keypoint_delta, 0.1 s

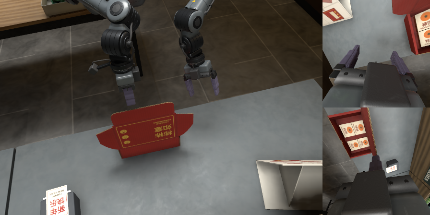R -151 668 573, 4 98 -20, 20 -21 -96, 0. L 107 805 719, 23 90 -36, -89 35 31, 94. Base. Camera 1861, -6 78 63, 100 8 0

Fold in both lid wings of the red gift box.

R501509496499501505501499496 L500500492504502500497495489 B500500500
